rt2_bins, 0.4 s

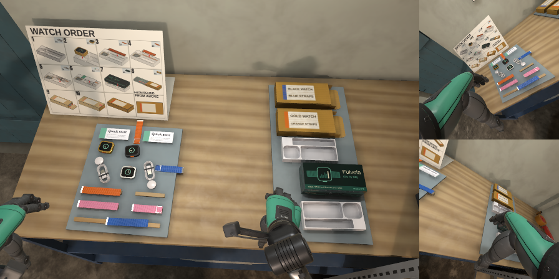R 539 -369 166, 0 7 -100, 97 -25 -2, 96, tips 15 -12 123, 21 106 124, 4 106 125, -13 107 122, -28 104 102. L 479 125 269, 0 0 -100, -100 0 0, 96, tips 15 12 123, 21 -106 124, 4 -106 125, -13 -107 122, -28 -104 102. Base. Camera 361 -251 907, 47 3 -88, 2 -100 -2

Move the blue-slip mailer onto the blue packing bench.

0 139 127 133 112 130 122 0 128 128 128 128 128 128 128 128 128 128 128 128 128 128 128 128 128 128 128 128 128 0 128 128 128 128 128 128 128 128 128 128 128 128 128 128 128 128 128 128
